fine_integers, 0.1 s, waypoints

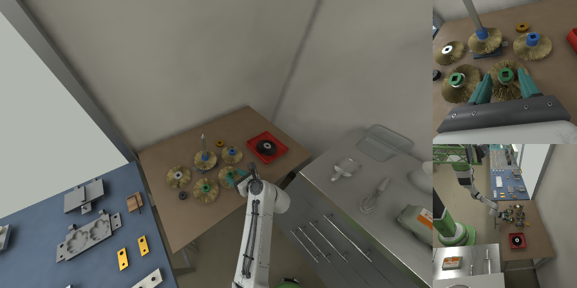R 735 -74 52, 82 7 -57, 8 -100 0, 56. Base. Head -31 50. Camera 508 155 648, 55 -33 -77, -52 -86 0
73489,-7350,5208,-27513,-1023,-14297,5553,0,0,0,-5411,8719

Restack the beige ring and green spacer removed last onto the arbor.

75101,-7386,3808,-27491,-1201,-14303,3453,4,3,2,-5501,8669
